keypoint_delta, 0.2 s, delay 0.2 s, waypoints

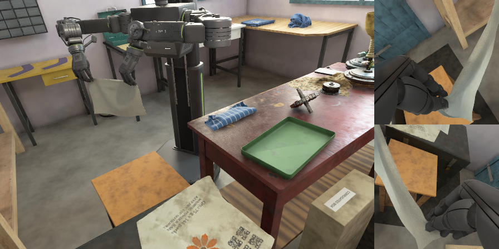R -453 341 1005, 9 97 23, 17 22 -96, 0, tips 13 35 106, 19 43 106, 4 43 107, -10 38 102, -24 40 91. L -254 341 928, 9 97 23, 76 -21 61, 0, tips 12 -32 106, 18 -42 106, 3 -41 105, -10 -38 102, -23 -39 92. Base. Camera 1305, -4 52 85, 100 7 0

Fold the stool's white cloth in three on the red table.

R500477500499499504500501495t501518494i498489496m500494497l500500500 L500477500t501483494i499509497m501504498l500500500 B500500500
